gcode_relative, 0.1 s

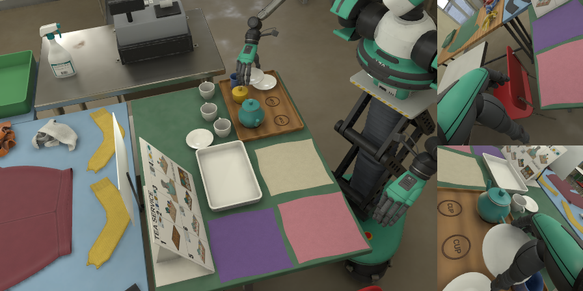R 247 -510 119, 0 18 -98, 91 41 8, 96, tips 14 -15 122, 21 109 123, 4 110 124, -13 108 122, -28 102 104. L 400 331 214, 0 1 -100, -100 0 0, 96, tips 15 12 123, 21 -106 124, 4 -106 125, -13 -107 122, -28 -104 102. Base. Camera 1159 661 1282, -35 -58 -73, -81 58 -7

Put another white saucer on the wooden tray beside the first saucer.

T1 G91 G1 X-9.5 Y11.0 Z-0.9 A0.0 B0.0 C0.0 S95.1
